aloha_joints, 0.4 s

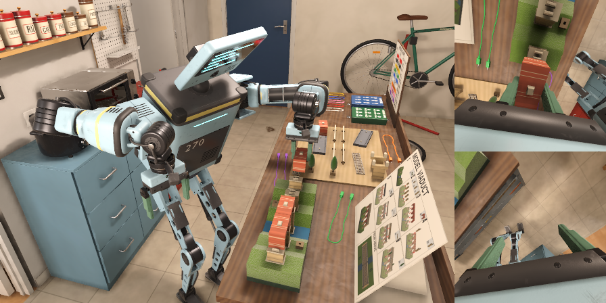R joints 8 122 26 116 119 -81 36, 411 -369 215, 0 0 -100, 0 -100 0, 110. L joints 123 37 -81 106 98 -101 8, 477 159 175, 0 1 -100, -88 -47 0, 44. Torso joints 405. Base. Camera 1094 -734 788, -66 58 -48, 67 74 -5
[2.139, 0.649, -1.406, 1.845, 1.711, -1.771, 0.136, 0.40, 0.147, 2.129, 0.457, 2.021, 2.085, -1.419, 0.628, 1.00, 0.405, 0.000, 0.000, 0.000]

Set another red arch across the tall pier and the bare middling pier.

[2.154, 0.345, -1.433, 1.493, 1.665, -1.755, 0.084, 0.31, 0.145, 2.128, 0.456, 2.022, 2.084, -1.416, 0.628, 1.00, 0.406, 0.000, 0.000, 0.000]
